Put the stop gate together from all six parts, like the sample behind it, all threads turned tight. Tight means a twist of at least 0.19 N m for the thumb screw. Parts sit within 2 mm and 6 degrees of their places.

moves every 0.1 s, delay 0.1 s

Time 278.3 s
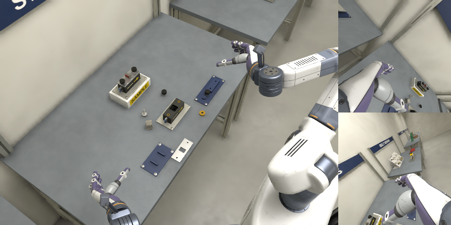C555 R552691450423541549554500584096t515488623i521606624m504606625r487607622l472604602e653672428 L454730354514525596592461496096t515512623i521394624m504394625r487393622l472396602e485772255

hold
R500498500 L500499500
R500494500e500494500 L500494500e500494500
R500488500e500488500 L500488500e500488500
R500483500e500482500 L500482500e501482500
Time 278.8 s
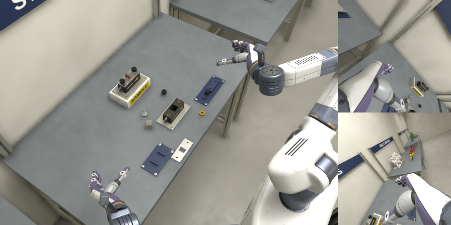C555 R552689450423541549554500584096t515488623i521606624m504606625r487607622l472604602e653671428 L454728354514525596592461496096t515512623i521394624m504394625r487393622l472396602e484771255

R500478500e500479500 L500478500e499479500
R500473500e500477499 L500474500e497476502
R500473500e501477498 L500474500e497476502
R500477500e500478499 L500477500e499478501
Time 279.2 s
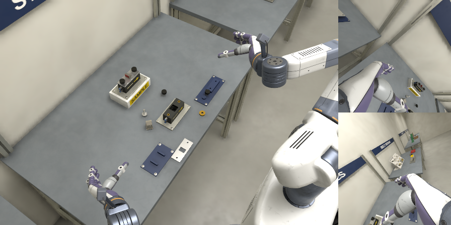C555 R552679450423541549554500584096t515488623i521606624m504606625r487607622l472604602e653663428 L454719354514525596592461496096t515512623i521394624m504394625r487393622l472396602e484763256

R500479500e500479500 L500479500e500478500
R500481500e500479501 L500480500e501479499
R500480500e500479500 L500480500e501479499
R500479500e500479500 L500479500e500479500
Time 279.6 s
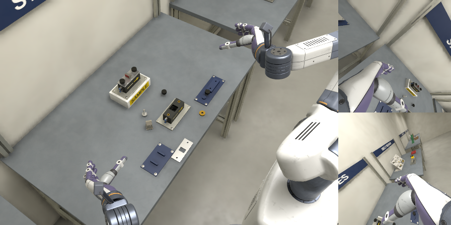C555 R552670450423541549553500584096t515488623i521606624m504606625r487607622l472604602e653654427 L454710354514525596592461496096t515512623i521394624m504394625r487393622l472396602e484753256

R500479500e500479500 L500479500e500479500
R500479500e500479500 L500479500e500479500
R500479500e500479500 L500479500e500479500
R500479500e500479500 L500479500e500479500
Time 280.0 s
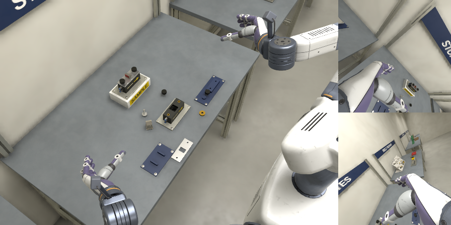C555 R552661450423541549554500584096t515488623i521606624m504606625r487607622l472604602e653645427 L454701354514525596592461496096t515512623i521394624m504394625r487393622l472396602e484744256

R500479500e500479500 L500479500e500479500
R500480500e500480500 L500481500e501480500
R500481500e500480500 L500481500e501481500
R500480500e500479500 L500480500e501480500
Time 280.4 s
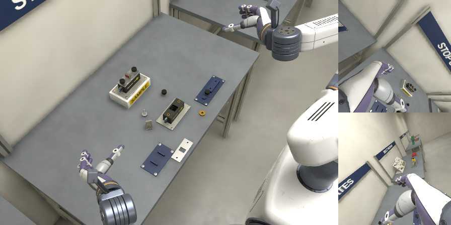C555 R552653450423541549554500584096t515488623i521606624m504606625r487607622l472604602e653636427 L454692354514525596592461496096t515512623i521394624m504394625r487393622l472396602e484736256

R500479500e500479500 L500479500e500479500
R500481500e500480501 L500481500e501480499
R500486500e499481502 L500485500e503483498
R500493500e499488502 L500492500e503490498
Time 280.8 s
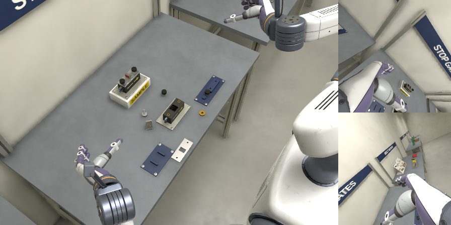C555 R552644450423541549553500584096t515488623i521606624m504606625r487607622l472604602e653628427 L454684354514525596592461496096t515512623i521394624m504394625r487393622l472396602e484727256

hold
hold
L500500500
hold
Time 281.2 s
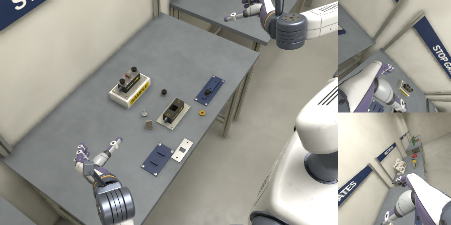C555 R552644450423541549554500584096t515488623i521606624m504606625r487607622l472604602e653625428 L454683354514525596592461496096t515512623i521394624m504394625r487393622l472396602e485725255

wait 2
Rr500499500
Ri501500500m501500500r500482501l500495503
Ri502500500r501452490l503467506
Ri502500500m502500500r502438461l507440489
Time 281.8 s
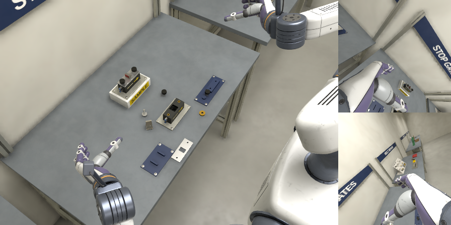C555 R552643450423541549554500584096t515488623i522605624m504606625r488595623l472601604e653625428 L454683354514525596592461496096t515512623i521394624m504394625r487393622l472396602e485725255

Rr502457449l507443460
Rr501483462l502471455
Rr501498481l500496471
Rl500502489
